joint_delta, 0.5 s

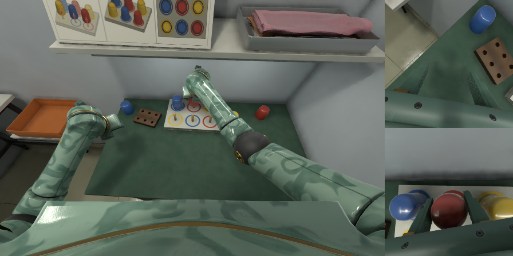R joints 47 -12 -28 56 23 -84 46, 628 -6 88, 49 7 -87, 16 -99 1, 52. L joints 6 32 -11 127 51 -122 94, 418 332 119, 44 24 -87, 49 -87 1, 70. Torso joints 383. Base. Head 0 58. Camera 120 0 605, 53 0 -85, 0 -100 0

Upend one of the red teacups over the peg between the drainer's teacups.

R499502493480492528495495 B500500500
